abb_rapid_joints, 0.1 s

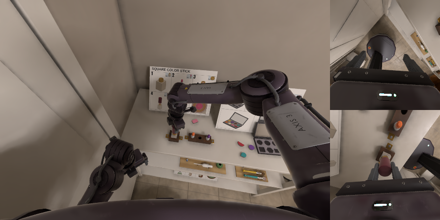R joints 83 7 -123 65 -56 7 -139, 524 -61 943, 0 0 -100, -94 -35 0, 33. L joints -25 13 -24 132 6 -104 53, 284 132 1014, 0 0 -100, 53 -85 0, 110. Torso joints 929. Base. Camera 130 0 1632, 60 -1 -80, -1 -100 0
T_ROB_R: MoveAbsJ [83.1,7.5,-122.9,65.2,-56.1,7.0,-138.8], vmax, fine, tool0;
T_ROB_R: g_MoveTo 33.0;
T_ROB_L: MoveAbsJ [-25.0,13.3,-23.6,132.2,6.1,-104.1,52.9], vmax, fine, tool0;
T_ROB_L: g_MoveTo 110.0;
Set_torso [928.8];
Set_base [0.0,0.0,0.0];

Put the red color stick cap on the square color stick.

T_ROB_R: MoveAbsJ [82.6,7.3,-123.1,64.8,-55.8,6.8,-138.8], vmax, fine, tool0;
T_ROB_R: g_MoveTo 1.2;
Set_base [0.1,-0.2,0.0];
